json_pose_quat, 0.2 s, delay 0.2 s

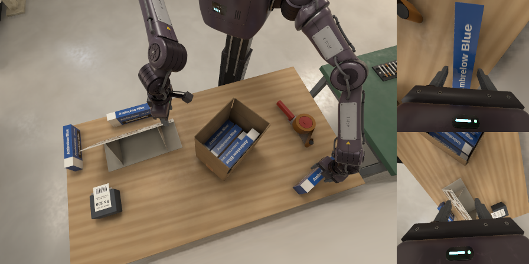R 587 -5 431, 0 0 -100, 92 38 0, 56. L 380 675 85, 0 0 -100, 39 92 0, 70. Base. Camera 814 267 1069, -32 -21 -92, -48 87 -3
{"right": {"position": [0.587, -0.005, 0.431], "rotation": [0.001, 0.556, 0.831, -0.001], "gripper": 0.056}, "left": {"position": [0.380, 0.675, 0.085], "rotation": [0.001, 0.201, 0.980, -0.001], "gripper": 0.070}, "base": [0.000, 0.000, 0.000]}

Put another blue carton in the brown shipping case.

{"left": {"position": [0.380, 0.674, 0.084], "rotation": [-0.004, 0.201, 0.980, -0.001], "gripper": 0.030}}
